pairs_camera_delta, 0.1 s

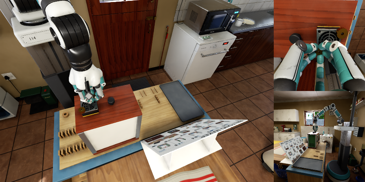R -170 18 511, -4 64 76, -83 -45 33, 17, tips 0 -17 146, 14 -8 146, 11 10 146, -7 15 146, -17 -3 146. Base. Camera 757, 4 -65 -76

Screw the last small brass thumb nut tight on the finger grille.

position x=+1 y=+0 z=-1 rotation rx=+0.0 ry=+1.3 rz=+1.6 grip=-15 thumb thumb_x=+0 thumb_y=+8 thumb_z=-4 index index_x=-8 index_y=+12 index_z=-6 middle middle_x=-10 middle_y=-7 middle_z=-6 ring ring_x=+0 ring_y=-14 ring_z=-6 little little_x=+14 little_y=-5 little_z=-6 | base forward=+0 left=+0 turn_left=+0.0
